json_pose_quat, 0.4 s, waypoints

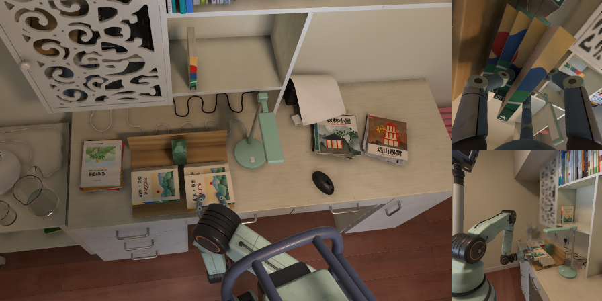R 438 152 107, 97 -26 0, 0 1 100, 46, tips 0 -31 146, 27 16 147, -26 15 147. Base. Camera 33 375 1457, 38 -23 -90, -37 -92 8
{"arm": {"position": [0.438, 0.152, 0.107], "rotation": [0.565, 0.558, 0.432, 0.427], "gripper": 0.046, "thumb": [0.000, -0.031, 0.146], "index": [0.027, 0.016, 0.147], "middle": [-0.026, 0.015, 0.147]}, "base": [0.000, 0.000, 0.000]}

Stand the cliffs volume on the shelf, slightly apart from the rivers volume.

{"arm": {"position": [0.437, 0.153, 0.107], "rotation": [0.564, 0.558, 0.433, 0.428], "gripper": 0.023, "thumb": [0.000, -0.019, 0.146], "index": [0.016, 0.009, 0.147], "middle": [-0.016, 0.009, 0.147]}}
